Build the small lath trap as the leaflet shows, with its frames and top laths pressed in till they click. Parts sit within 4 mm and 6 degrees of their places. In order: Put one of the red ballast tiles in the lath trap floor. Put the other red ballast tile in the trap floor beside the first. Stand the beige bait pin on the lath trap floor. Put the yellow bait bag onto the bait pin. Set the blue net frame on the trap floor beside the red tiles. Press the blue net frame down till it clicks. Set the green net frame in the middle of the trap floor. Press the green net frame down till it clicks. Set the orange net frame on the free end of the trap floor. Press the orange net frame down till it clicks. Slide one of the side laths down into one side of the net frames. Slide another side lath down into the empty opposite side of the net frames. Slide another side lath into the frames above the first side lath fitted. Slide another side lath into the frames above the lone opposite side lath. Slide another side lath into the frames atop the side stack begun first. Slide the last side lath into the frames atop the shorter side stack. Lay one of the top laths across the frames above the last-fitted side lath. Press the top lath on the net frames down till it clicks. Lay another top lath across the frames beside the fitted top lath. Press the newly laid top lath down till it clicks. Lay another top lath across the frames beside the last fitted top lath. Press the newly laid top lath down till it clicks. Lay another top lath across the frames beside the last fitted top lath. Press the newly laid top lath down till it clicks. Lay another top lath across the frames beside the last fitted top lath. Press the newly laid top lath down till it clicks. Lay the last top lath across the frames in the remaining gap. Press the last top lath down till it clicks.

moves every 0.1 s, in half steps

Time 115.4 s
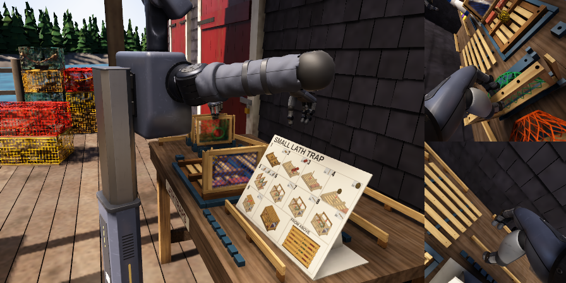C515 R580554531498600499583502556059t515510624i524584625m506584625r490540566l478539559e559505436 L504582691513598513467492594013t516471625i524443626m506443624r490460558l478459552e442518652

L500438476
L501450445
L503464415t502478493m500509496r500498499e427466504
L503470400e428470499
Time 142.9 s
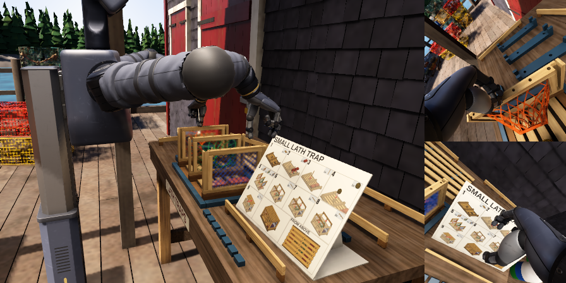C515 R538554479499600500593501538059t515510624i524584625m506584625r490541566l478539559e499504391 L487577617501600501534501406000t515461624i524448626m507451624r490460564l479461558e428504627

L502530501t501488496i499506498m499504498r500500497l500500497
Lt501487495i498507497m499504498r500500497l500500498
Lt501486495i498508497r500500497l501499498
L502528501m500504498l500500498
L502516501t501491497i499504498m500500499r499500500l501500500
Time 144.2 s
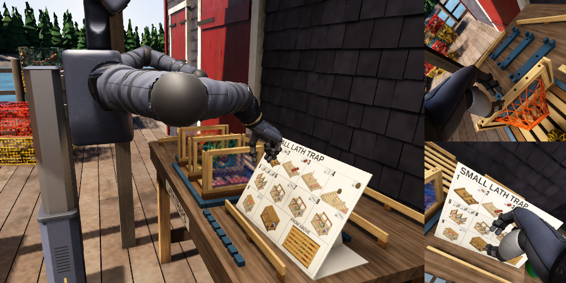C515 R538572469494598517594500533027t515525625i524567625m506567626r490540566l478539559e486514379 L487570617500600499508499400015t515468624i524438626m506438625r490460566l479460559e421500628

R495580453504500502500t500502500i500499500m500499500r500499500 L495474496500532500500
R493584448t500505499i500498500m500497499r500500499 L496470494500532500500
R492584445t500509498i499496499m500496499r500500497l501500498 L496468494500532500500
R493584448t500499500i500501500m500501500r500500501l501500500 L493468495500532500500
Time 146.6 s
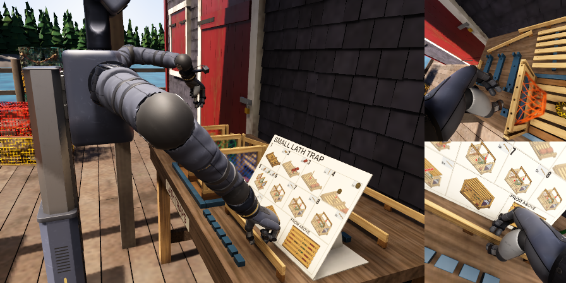C515 R535622444494598518594500533021t515529624i524565625m506564625r490540566l478539560e481523376 L484554615499600500453500412015t515468624i524438626m506438625r490460566l479460559e402499632

R500500500i500496500m500495500
Rt500504500i500496500m500495500
Rt500503500i500496500m500495500
Rt500503500i500495500m500495500
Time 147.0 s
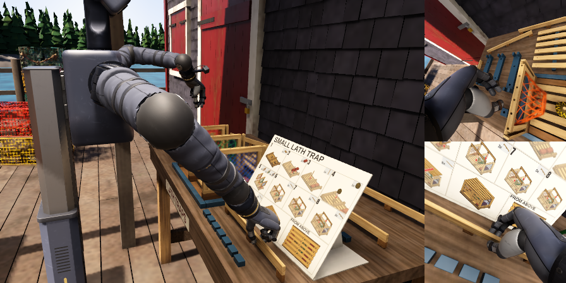C515 R535622444494598518594500533010t516534624i524560625m506558625r490540566l478539560e481523376 L484554615499600500453500412015t515468624i524438626m506438625r490460566l479460559e402499632

Rt500503500i500495500m500495500
Rt499504500i500495500m500495500
Rt499499500i500495500m500501500
Rt500501500i500498500m500499499
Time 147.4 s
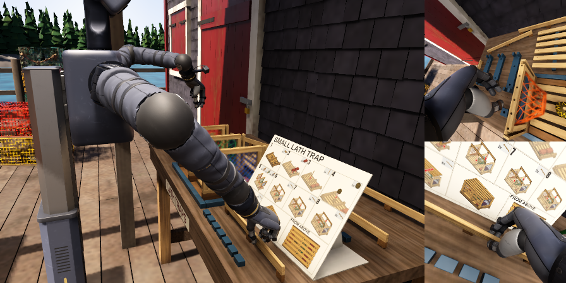C515 R535622444494598518594500533007t515533625i524555626m506556626r490540566l478539560e481523376 L484554615499600500453500412015t515468624i524438626m506438625r490460566l479460559e402499632

Rt501509497i499497498m500495497r500500499l501500499
Rt502518494i498494497m499491496r500500497l501500497
Rt502522492i498491496m499490496
Rr500500497l501500497
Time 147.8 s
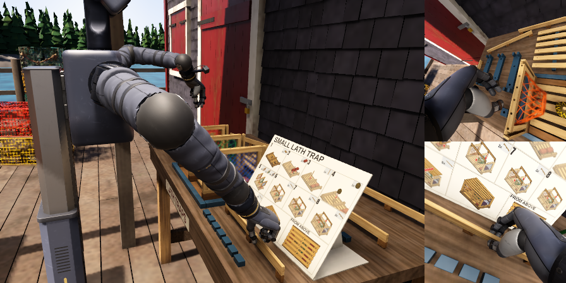C515 R535622443494598518594500533004t515536624i524555625m506555625r490540563l479539557e481523376 L485554615499600500453500412015t515468624i524438626m506438625r490460566l479460559e402499632

Rt502519493r500500497l501500497
Rm499490495
Rr500500497l500500498
R500496500l500500498 Lt500504500i500496500m500496500
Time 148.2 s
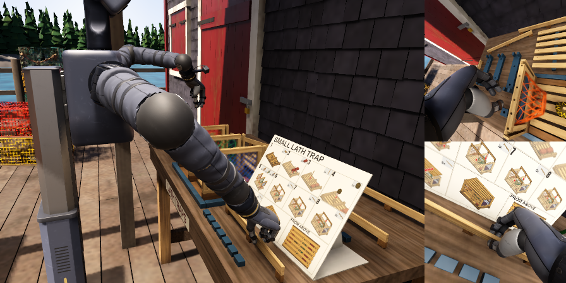C515 R535622444494598518594500533004t515536624i524555625m506555625r490540560l479539554e481523376 L484554615499600500453500412015t515468624i524438626m506438625r490460566l479460559e402499632

R500472500r500501497l500501498 L509496499498506499500t500507500i500492500m500492500
R500446500 L519494497497510501500
R500432500 L520494498497510501500t500504500
R500426500r500501499l500501499 L516496498498510499500
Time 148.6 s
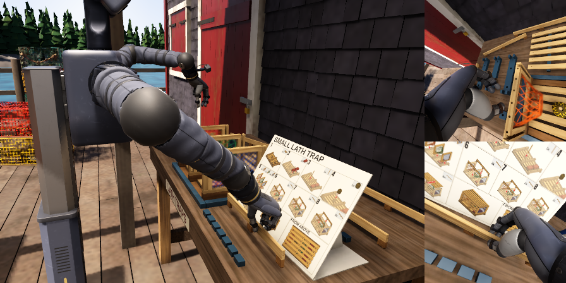C515 R535610443494598517594500533004t515536624i524555625m505554625r490541558l479540552e475521372 L488553614499600498447498415029t515475624i524431626m506431625r490460566l479460559e403498632

R500424500 L513498499498508499500
R499424502 L512498498498506499500
R499426502r499501499l500501499 L510498497498506499500
R500426500 L509498499
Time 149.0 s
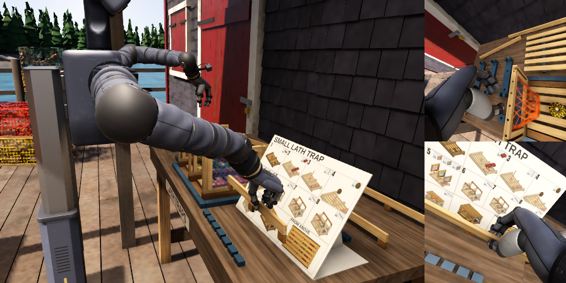C515 R535594444494598517594500533004t515536624i524555625m505554625r490542557l478542551e467519369 L491553614499600497443497418030t515475624i524431626m506431625r490460566l479460559e404498631

R499420502e469502492 L509498499499504502500
R500412506e475506492 L512498498497506501500
R500404515e493504497 L512498498498508499500
R499404528502500501500 L513498499498508499500
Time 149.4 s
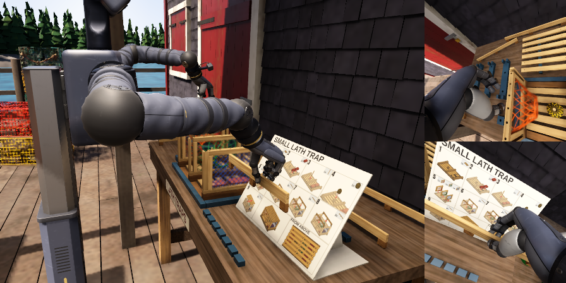C515 R535574446494598518594500533004t515536624i524555625m505554625r490542556l478542551e462519367 L493552613498600496439496421030t515475624i524431626m506431625r490460566l479460559e405498631

R499412549 L513498499498506499500
R501426567502502501500 L516498498498506499500
R500450584 L516500498499508502500
R501472598502502501500 L513498499499508502500
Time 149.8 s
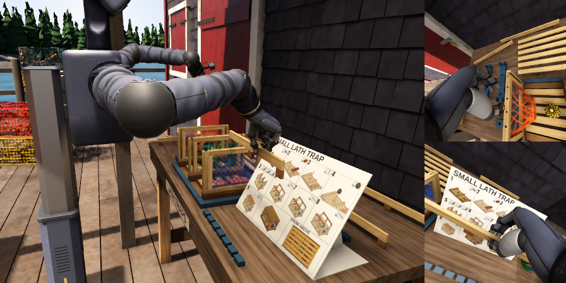C515 R534560462494598519595500532004t515536624i524555625m505554625r490542556l478542551e474517372 L496552613497600495435494424030t515475624i524431626m506431625r490460566l479460559e407498631

R500488606 L513498499498508499500
R498496605502502501500 L513498499498506499500
R496498604e589474573 L513498499497506501500
R498498605504500502500e584476580 L516498498497508501500e510492496
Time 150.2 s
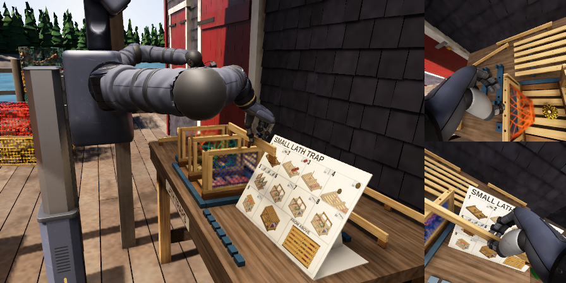C515 R534559485493598520595500531004t515536624i524555625m505554625r490542556l478542551e495513386 L499552612497600493431493428030t515475624i524431626m506431625r490460566l479460559e409497631

R499496603e577480587 L520498498497512501500
R499498603502502501500 L526496495497514501500
R501500604503504499500 L528496496497514501500
R503500605504502500500 L529496497496516500500
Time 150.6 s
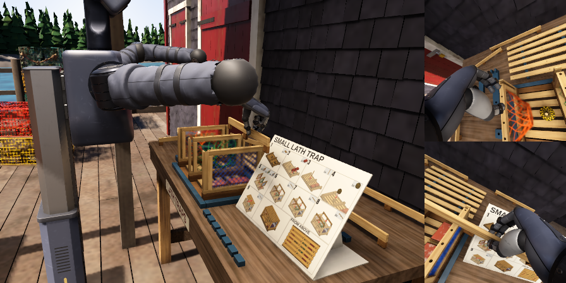C515 R535558508493597522595500530004t515536624i524555625m505554625r490542556l478542551e511509406 L505551611495600492424491436030t515475624i524431626m506431625r490460566l479460559e412496630

R503498605 L532496496496516500500
R505498604502502501500e538492604 L533496494497516501500
R508500603504502502500e528492600 L533496494497516503500
R508500603504502500500e521496603 L532496496495516502500
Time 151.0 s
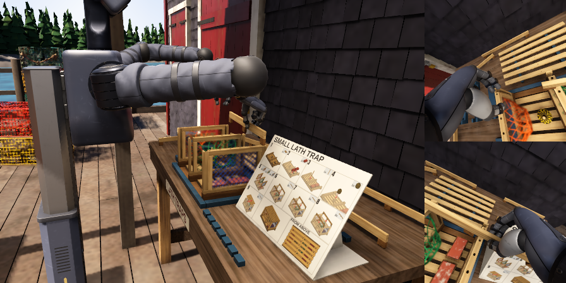C515 R536558532492597523596501529004t515536624i524555625m505554625r490542556l478542551e519508429 L512550610492599489417487446030t515475624i524431626m506431625r490460566l479460559e418496628

R506502602e514502603 L532496496496516500500
R506500602503502499500e507500600 L533494494497518501500
R505502599504502502500t501519492i498490496r500501499 L533498494497518503500
R505502593504502502500 L530498495497514503500
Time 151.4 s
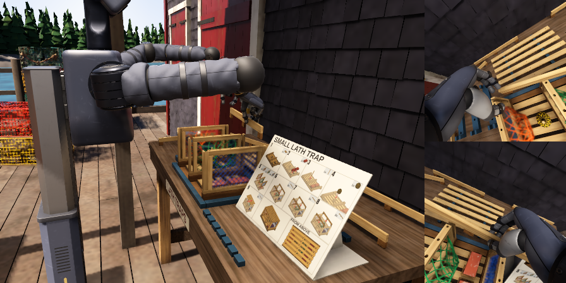C515 R537559554492597525596501528004t515536624i524555625m505554625r490543556l478542551e521508451 L520549609489599488411485458030t515475624i524430626m506431625r490460566l479460559e424496627

R506506580 L528502496497512501500
R505508567503502499500 L523508496499512502500
R502512553 L517512496499510502500
R502512538 L512514496498506499500
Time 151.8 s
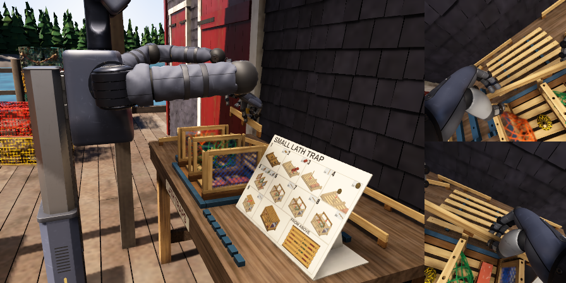C515 R539561568492596526596501527004t515536624i524555625m505554625r490543556l478542551e519511467 L524552608486598488408483466030t515475624i524430626m506431625r490460566l479460559e429497625

R502512520503500499500 L505514498
R501510509e498498506 L501510498500500500500
R500506500e499494502 L501506498
hold
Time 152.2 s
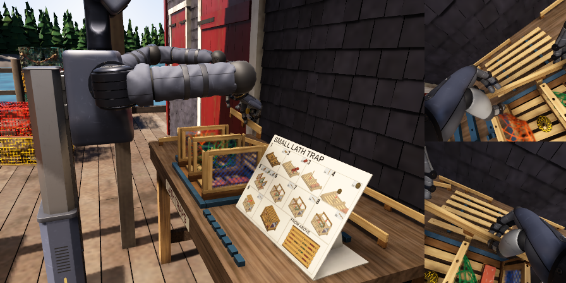C515 R539563570492596526596500527004t515536624i524555625m505554625r490543556l478542551e519512469 L525554608486598487407483466030t515475624i524430626m506431625r490460566l479460559e430498625

hold
hold
R500512500499494497500 L498510499t500499500i500501500
R497524501498488495500 L498522499t500494499i499503499m500502499r500500499
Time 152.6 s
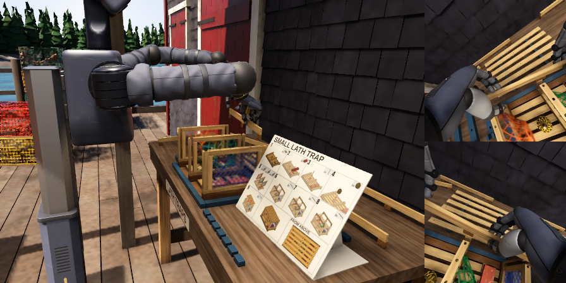C515 R539565570493596526595499530004t515536624i524555625m505554625r490543556l478542551e519512469 L525555608486598487408483466029t515475624i524431626m506431625r490460566l479460559e430499625

R497526501498486495500 L500532500t500498500i500502500m500502500r499500500
R500522500498488495500 L500538500t500496500i500502500e504506500
R501512498 L500544500t501492498i500504499m500503499r500500497l500500498
R498504499 L500544500t500502500i499500500m500501500r501500500l500501500
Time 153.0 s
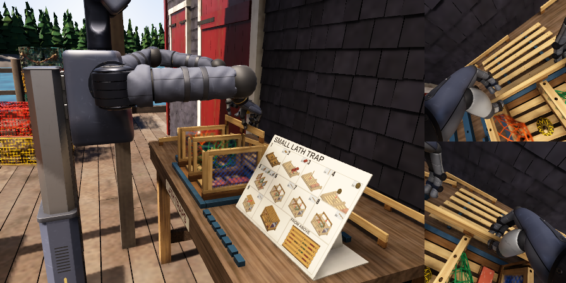C515 R539569570494597524593497536004t515536624i524555625m505554625r490543556l478542551e519514469 L525564608486598487408483466019t516468623i524435625m506434624r490460564l478460558e431501625

L498538499i500499500r500500501
L498528499m500499501r500500502
L498516499
hold
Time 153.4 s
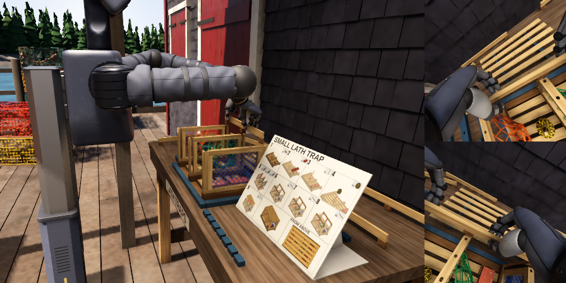C515 R539569570494597524593497536004t515536624i524555625m505554625r490543556l478542551e519515469 L525569608486598487407483466026t515474624i524433625m506433625r490460566l478461559e431504625

hold
Lt500496500i500503500m500504500
Li500504500m500505500
Lt500496500i500504500m500505500
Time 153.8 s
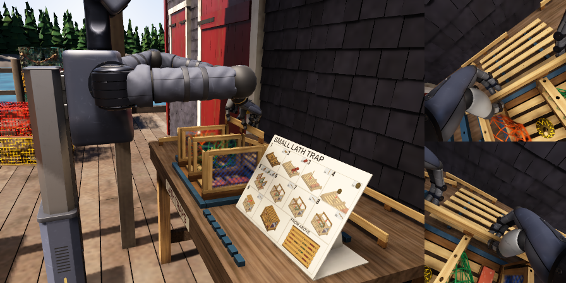C515 R539569570494597524593497536004t515536624i524555625m505554625r490543556l478542551e519515469 L525569608486598487407483466019t515470624i524436625m506437625r490460566l478461559e431504626

Lt500496500i500504500m500505500
Li500504500m500505500
Lt500497500i500504500m500505500
Lt500496500i500505500m500505500
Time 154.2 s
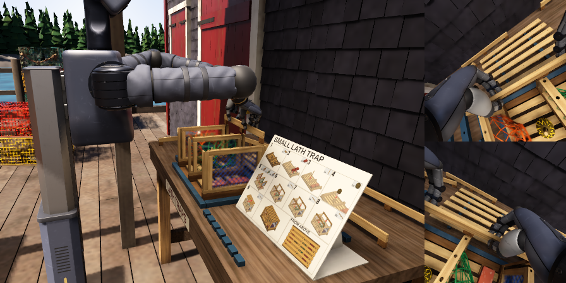C515 R539569570494597524593497536004t515536624i524555625m505554625r490543556l478542551e519515469 L525569608486598487407483466010t515467624i524441625m506443625r490460566l478461559e431504626

Li500505500m500505500
L500500500t500501500i500505500m500501500
Li500505500
Lt500495499i499501500m500503499
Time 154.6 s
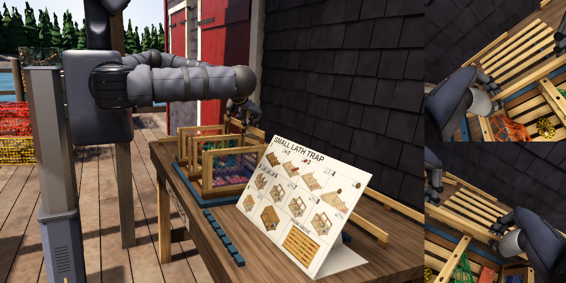C515 R539569570494597524593497536004t515536624i524555625m505554625r490543556l478542551e519515469 L525569608486598487408483466008t515468625i524446626m506444626r490460566l478461559e431504625

Lt501486496i499503498m500507497r500500498l501499499
Lt502479493i498507496m499510495r500500497l501499497
Rt501519493i497489495 Lt502479492i498509496m499510495
Lt502480493r500500497l501500497
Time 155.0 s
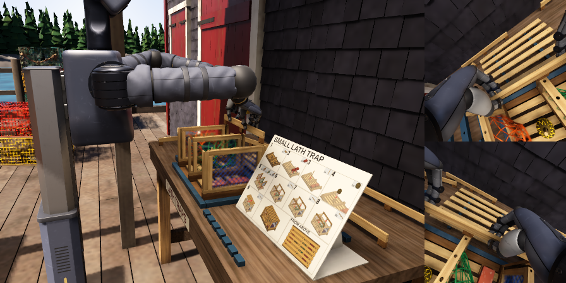C515 R539569570494597524593497536003t515536624i524555625m505554625r490543556l478542551e519515469 L525569608486598487407483466004t515465624i523445625m506446625r490460563l479460557e431504625

Lr500500497
Lr500500497l500500498
Lr500500497l500500498
hold
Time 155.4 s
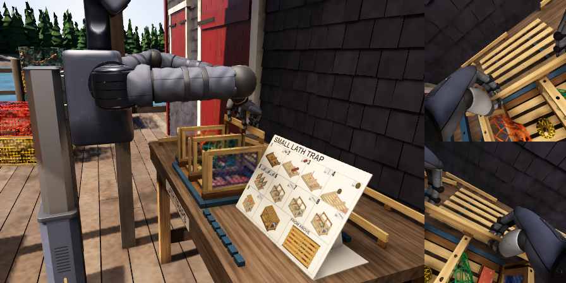C515 R539569570494597524593497536003t515536624i524555625m505554625r490543556l478542551e519515469 L525569608486598488407483466004t515464624i523445625m506446625r490460560l479460554e431504625

Lr500499497l500499498
R500498500501500498500
L500500500501502498500
R498500499502500496500 L500500500502502496500r499499499l500499499
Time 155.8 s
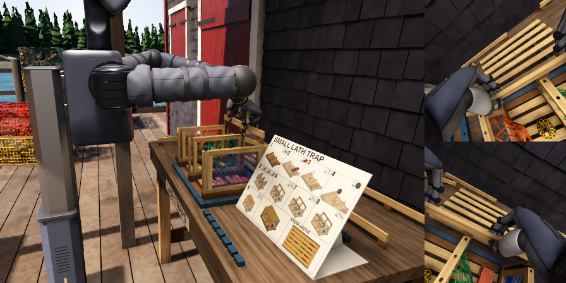C515 R539569570495597524593496536003t515536624i523555625m505554625r490543556l478542551e519515469 L525569608487598488407484467004t515464624i523445625m506446625r490459557l479459552e431504626

R499502497
R499502497502502496500 L500500500502500496500
R501500498502502496500 L503502499r500499499l500499499
R500500500502500496500 L500502500502502496500
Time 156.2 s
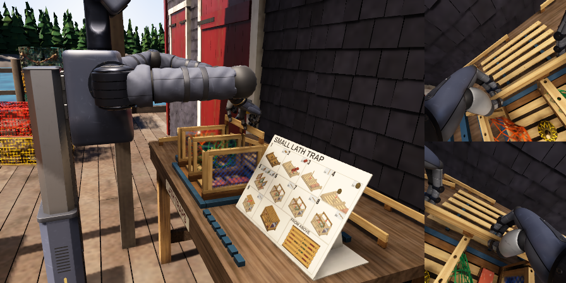C515 R539569570498597525593493535003t515536624i523555625m505554625r490543556l478542551e519515469 L525570608490599489407487467004t515464624i523445625m506445625r490458556l478458551e430504626

hold
R498504499503500499500 L500504500
R500508500 L500508500
R501510498 L500510500
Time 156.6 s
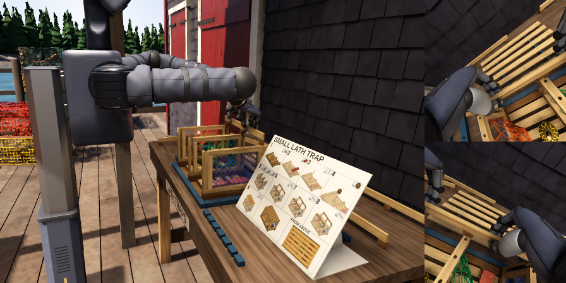C515 R539571570499597526593492535004t515536624i523555625m505554625r490543556l478542551e519516468 L525571608491599489406488468004t515464624i523445625m506446625r490458556l478458551e430505626

R500508500 L500508500
R500508500 L500508500
R498508499 L500508500
R498508499 L500510500
